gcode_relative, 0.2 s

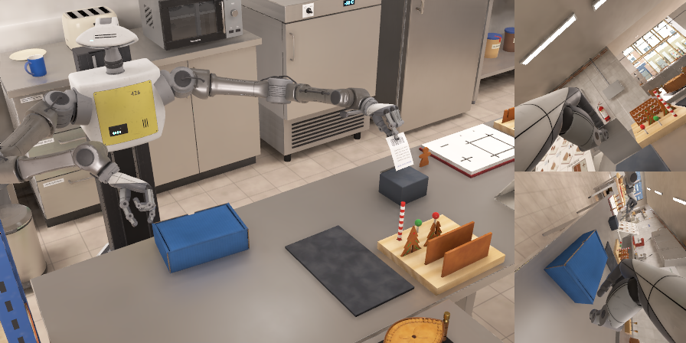R 715 -156 986, 56 -11 -82, 18 98 -1, 14, tips 15 29 134, 16 72 136, 7 47 80, -11 44 71. L 785 708 1035, 74 2 -67, -67 -3 -74, 0, tips 18 -44 133, 18 -55 135, 7 -49 68, -11 -47 60. Base. Camera 2047 -480 1897, -77 40 -50, 49 87 -4

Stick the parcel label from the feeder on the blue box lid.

T1 G91 G1 X0.0 Y0.0 Z0.0 A0.0 B0.0 C0.0 S14.8
T2 G91 G1 X0.1 Y-0.7 Z0.3 A0.0 B0.0 C0.0 S0.4
